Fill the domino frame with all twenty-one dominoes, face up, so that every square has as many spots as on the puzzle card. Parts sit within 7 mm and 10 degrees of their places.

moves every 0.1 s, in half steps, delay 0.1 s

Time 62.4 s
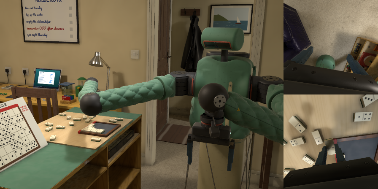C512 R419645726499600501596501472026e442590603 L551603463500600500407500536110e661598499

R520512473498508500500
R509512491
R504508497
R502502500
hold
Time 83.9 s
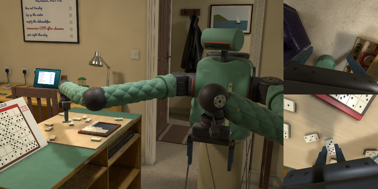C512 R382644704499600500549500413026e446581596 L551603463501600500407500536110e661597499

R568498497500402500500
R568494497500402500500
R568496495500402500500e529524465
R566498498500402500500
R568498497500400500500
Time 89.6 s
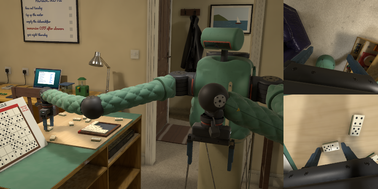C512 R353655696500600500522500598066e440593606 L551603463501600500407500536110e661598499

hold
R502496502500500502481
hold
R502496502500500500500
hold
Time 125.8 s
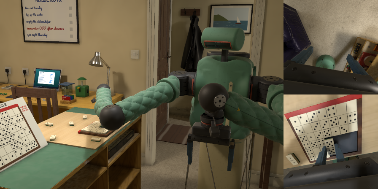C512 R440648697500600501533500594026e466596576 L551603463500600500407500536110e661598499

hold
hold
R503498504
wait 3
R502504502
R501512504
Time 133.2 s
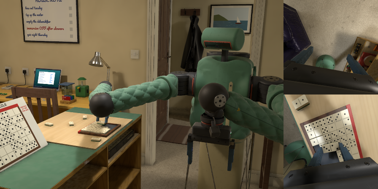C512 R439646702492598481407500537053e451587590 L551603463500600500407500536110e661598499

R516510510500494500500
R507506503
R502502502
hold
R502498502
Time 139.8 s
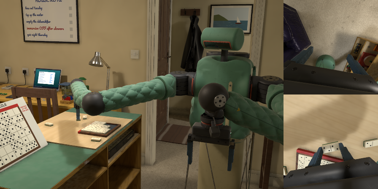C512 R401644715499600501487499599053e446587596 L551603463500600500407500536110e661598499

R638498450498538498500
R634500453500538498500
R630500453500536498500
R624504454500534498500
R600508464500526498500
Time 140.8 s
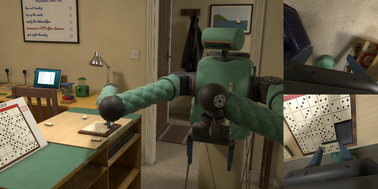C512 R450648697500600501533500594053e466586575 L551603463501600500407500536110e661598499

R502498502
R502498502
hold
hold
hold
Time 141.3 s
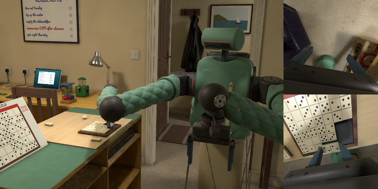C512 R450648697500600501533500594053e466586575 L551603463500600500407500536110e661598499

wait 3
R501498504
hold
R502496502
hold
R502500500
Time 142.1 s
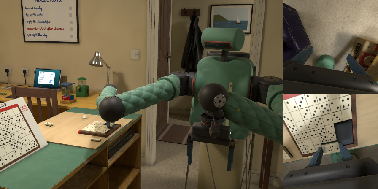C512 R450648697500600501533500594053e466586575 L551603463500600500407500536110e661598499

R502508502
R500512502
R496514501
R496510501
R498504500
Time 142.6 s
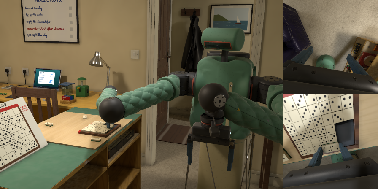C512 R449652697500600500533500594053e466588575 L551603463500600500407500536110e661598499

R500498500498500500514
R500498502500500500507
R500498502
hold
hold
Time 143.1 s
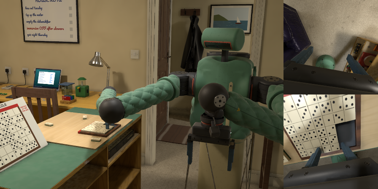C512 R449652697500600500533500594060e466588575 L551603463500600500407500536110e661598499

hold
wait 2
R502484502
R501472496500500500479
R495468479
R487474455498498502500
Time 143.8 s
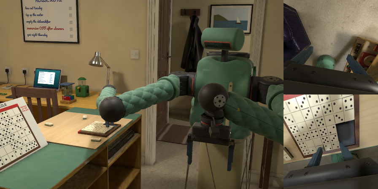C512 R448648695500600500533500594039e468585573 L551603463501600500407500536110e661598499

R474482423500494502500
R465490396500492500500
R459496379500492500500
R456504377500492500500
R463510392500492500500
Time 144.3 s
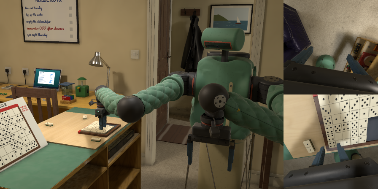C512 R438647667500600501527499596039e493581556 L551603462500600500407500536110e661598499

R470514410498494500500
R481514442498496500500
R491512471
R497508492
R500504500
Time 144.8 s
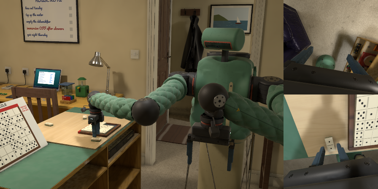C512 R434651652500600500524500597039e504582551 L551603463500600500407500536110e661598499

hold
R502498502
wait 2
R502506502
R502516502
R502516502
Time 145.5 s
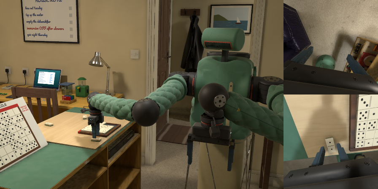C512 R433653652500600500524500597039e504584551 L551603463500600500407500536110e661598499

R502510502
R502504502
hold
hold
R502496502500500500481
hold
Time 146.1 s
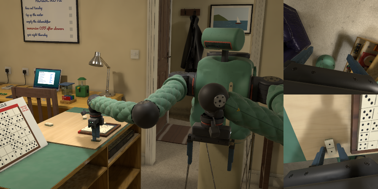C512 R434655652500600500524500597039e504585551 L551603463500600500407500536110e661598499

hold
hold
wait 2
R502496500500500500492
hold
hold
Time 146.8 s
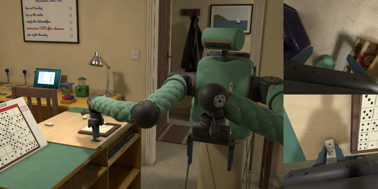C512 R433655652500600500524500597026e504585551 L551603463500600500407500536110e661598499

hold
R503476504
R503454508
R506450525
R512456553500502500500
R518472588500504500500
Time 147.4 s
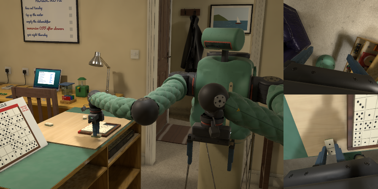C512 R434647656500600500524500597026e499580553 L551603463500600500407500536110e661598499

R522484616500506500500
R527492635500508500500
R528496639500508500500
R530500637500508500500
R528504627500506500500
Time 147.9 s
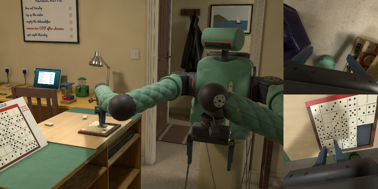C512 R440644689500600500530500595026e468582573 L551603463500600500407500536110e661598499

R524506603500504500500
R518508574502504500500
R510508541
R504508515
R502506502
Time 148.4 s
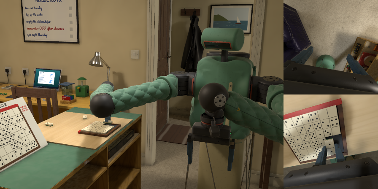C512 R444647710500600500533500594026e454586587 L551603463500600500407500536110e661598499

R502504500
hold
hold
hold
hold
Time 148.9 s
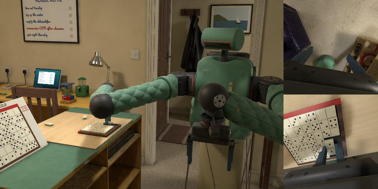C512 R444648710500600500533500594026e454586587 L551603463500600500407500536110e661598499

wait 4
R502504500
R502510500
R500514500
R496512499
R496506499
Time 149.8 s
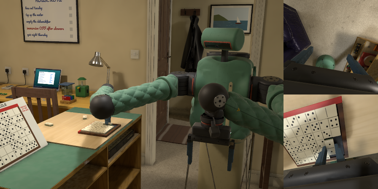C512 R444651710500600500533500594026e454587587 L551603463500600500407500536110e661598499

R500500500500500502514
R500498500498500502507
hold
R502496502500500500500
hold
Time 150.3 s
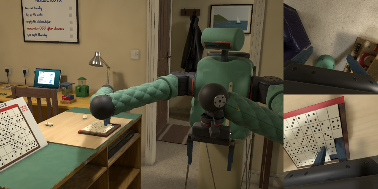C512 R443652709500600500533500594033e454587587 L551603463500600500407500536110e661598499

hold
R502498502
hold
hold
R503498504
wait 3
R502484502
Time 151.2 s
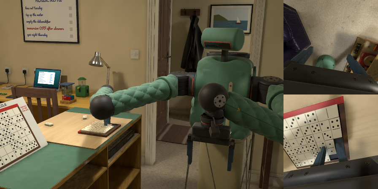C512 R443652710500600500533500594033e454588587 L551603463500600500407500536110e661598499

R499472504500500500533
R486470516500496500500
R473474533500490500500
R452482556500484500500
R437490575500478500500
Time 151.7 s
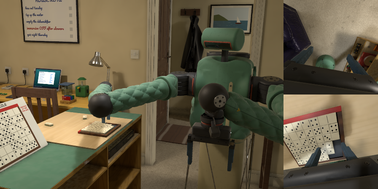C512 R439646714500600500528500596066e448586594 L551603463500600500407500536110e661598499

R427494586500474500500
R423496589500474502500e453514576
R423496589500474502500e456514580
R421496591500474502500e458512581
R423500589500474502500e462510583
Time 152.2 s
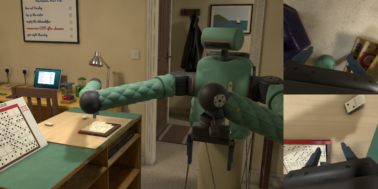C512 R417646738501600500505500600066e433588618 L551603463500600500407500536110e661598499

R423502589500474502500e466508580
R431508578500476502500e473510573
R445512563500480502500
R464514542500488502500
R483512521500494502500
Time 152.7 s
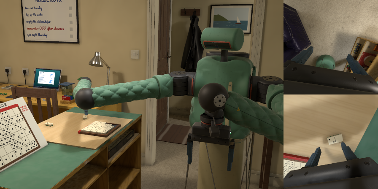C512 R399649758501600500483500599066e426589638 L551603463500600500407500536110e661598499

R495508507
R500504502
hold
hold
hold
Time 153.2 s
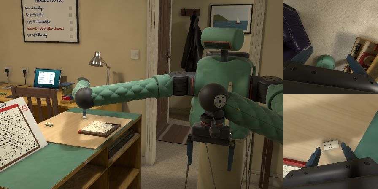C512 R397651759500600500482500598066e425589639 L551603463500600500407500536110e661598499

hold
hold
hold
R502496500
hold
R502496500
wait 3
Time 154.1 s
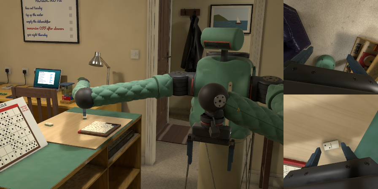C512 R397651759500600500482500598066e425589638 L551603463500600500407500536110e661598499

R502508502
R502516502
R502516502
R502510502
R502504502
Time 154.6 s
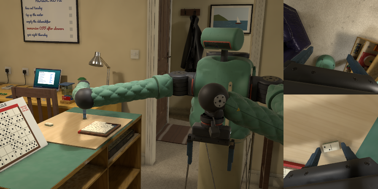C512 R397655759500600500482500598066e425590639 L551603463500600500407500536110e661598499

hold
hold
R502496500500500500481
hold
hold
hold
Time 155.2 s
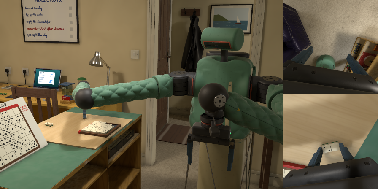C512 R397655759500600500482500598053e425590639 L551603463500600500407500536110e661598499

hold
R502498502500500500492
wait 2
R502476502
R506454499500504500500
R517448489500518502500
R530456475498534502500e512496460
R550468458500558500500
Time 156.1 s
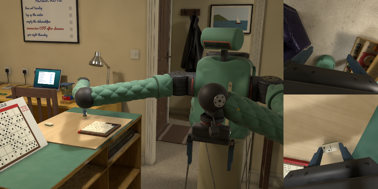C512 R399647757499600500491500600053e426588635 L551603463501600500407500536110e661598499

R566482445500578498500
R575492438498588498500
R579496433498594500500e534496420
R580498431500596500500
R581498433500596498500
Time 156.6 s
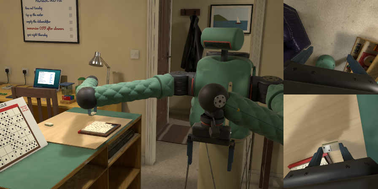C512 R418644741499600500563500577053e434585616 L551603463500600500407500536110e661598499

R581498433498596498500
R581500433498596498500
R577502433500592498500e550492421
R573504436500588498500e553498423
R559508450500572500500
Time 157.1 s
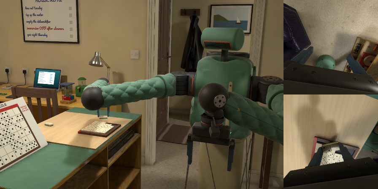C512 R439644723500600500600500500053e445581598 L551603463500600500407500536110e661598499

R545510465500552500500
R525512482498528498500
R511510494
R502508502500502500500
hold
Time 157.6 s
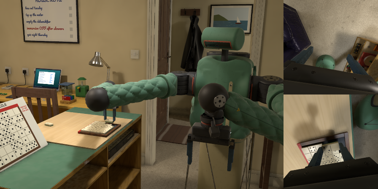C512 R446648716500600500594500467053e448580594 L551603463501600500407500536110e661598499

hold
hold
R502506502
R501514504
R498514502
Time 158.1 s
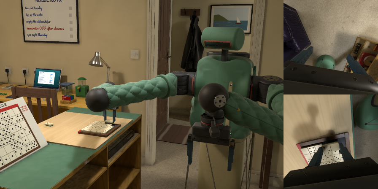C512 R446650716500600500594500467053e448581594 L551603463500600500407500536110e661598499

R496510501
R498506500
R500502500500500500514
R500498500500500500507
hold
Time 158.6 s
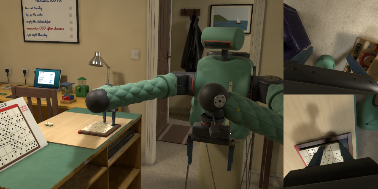C512 R445652716500600500594500467053e448582594 L551603463500600500407500536110e661598499

hold
hold
hold
R502484502
R498472500498500502506
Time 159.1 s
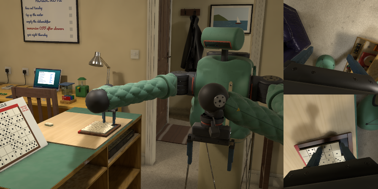C512 R445651716500600500594500467060e448581594 L551603463501600500407500536110e661598499

R480470501
R456474505500502500500
R424482504500504500500
R397488504500506500500
R381494504500506500500e497508505
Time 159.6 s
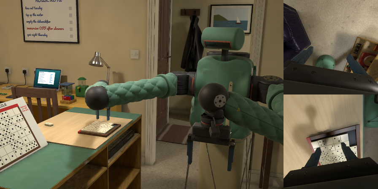C512 R429646716500600500593500464066e447578595 L551603463500600500407500536110e661598499

R375496505500506500500
R373496506500506502500
R377496505500506502500
R375496505500508502500
R375496505500508502500e479512534
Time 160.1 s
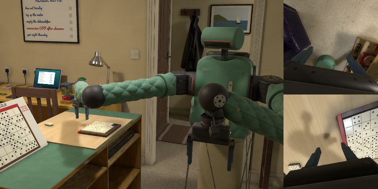C512 R394646717501600500591499458066e441578603 L551603463500600500407500536110e661598499

R375496505500506502500
R375496503500506502500
R373498504498506502500
R375504505499506504500
R392510507501506504500e474520555
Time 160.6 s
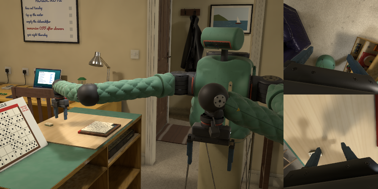C512 R360646718501600500588499453066e433579618 L551603463500600500407500536110e661598499

R412512504500504502500e479526548
R442512503500504502500e485516535
R472510502e495512517
R492506501
R501504504
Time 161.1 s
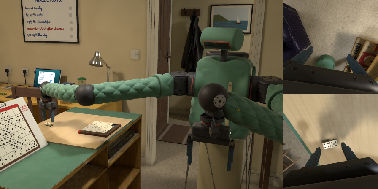C512 R346650718500600500587500451066e429581626 L551602463500600500407500536110e662597499

hold
R502498500
hold
hold
hold
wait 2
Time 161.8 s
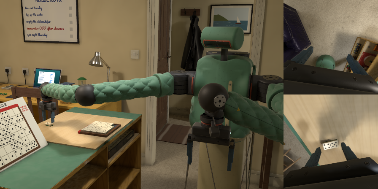C512 R346651718500600500587500451066e429582626 L551603463500600500407500536110e662597499

R503494504
hold
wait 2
R502508500
R502518500
R502516502
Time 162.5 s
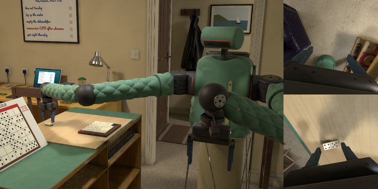C512 R346652718500600500587500451066e429583626 L551603463500600500407500536110e662597499

R502508502
R502502502
hold
R502496500500500500481
hold
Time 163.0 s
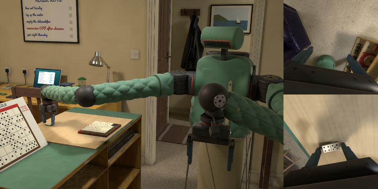C512 R346655718500600500587500451066e429584626 L551603463500600500407500536110e662597499

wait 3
R502496502500500500492
hold
hold
R504474501
R508452501498498500500
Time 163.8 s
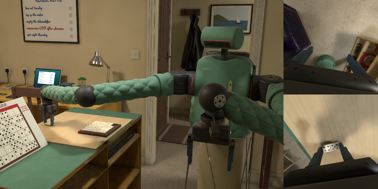C512 R346653718500600500587500451053e429583626 L551603463501600500407500536110e662597499

R526446498498488500500
R550456498500478500500
R580470496500464500500
R606484491500452500500e531506437
R620492491500446500500e536514430
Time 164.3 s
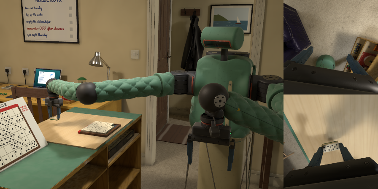C512 R362644717499600500597501475053e434578616 L551603463501600500407500536110e662597499

R632496491502442498500
R632498489502442498500
R632496489500440498500
R632498491500440498500e536514448
R632498491500440498500
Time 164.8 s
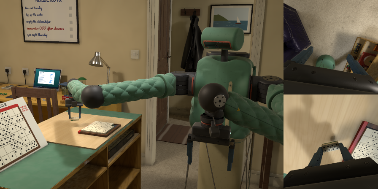C512 R397644714499600500595501530053e443579600 L551603463501600500407500536110e661597499

R634498491500440498500
R632500491500440498500
R632498491500438498500
R632500489500440498500e536524456
R628502492500444498500
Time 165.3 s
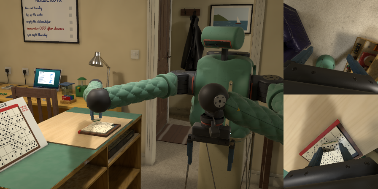C512 R432644712499600500565501576053e451581590 L551603463500600500407500536110e661597499

R624504491500444498500
R598506495500456500500
R572512497500468500500
R540512500500482498500
R516510501
